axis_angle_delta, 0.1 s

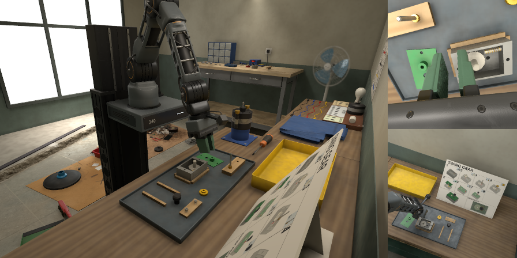R 518 -86 97, 31 1 -95, 4 -100 0, 17. Base. Camera 932 -618 432, -62 69 -37, 74 67 2

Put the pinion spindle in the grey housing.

position: 3.1 3.7 0.9; rotation: 0.03 -0.27 -0.96 3.6; gripper: 2.2
base: 0.0 0.0 0.0
